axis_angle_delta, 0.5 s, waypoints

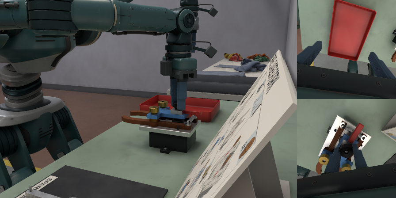R 520 -14 114, 0 0 -100, 68 -73 0, 28. L 458 299 231, 0 0 -100, 0 -100 0, 110. Base. Camera 727 -672 294, -40 89 -24, 91 40 -2

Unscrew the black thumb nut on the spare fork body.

right position: 0.0 0.0 0.0; rotation: 0.00 0.00 -1.00 43.7; gripper: 3.9
left position: 0.0 -0.1 0.0; rotation: 0.93 -0.38 0.05 0.1
base: 0.0 0.0 0.0
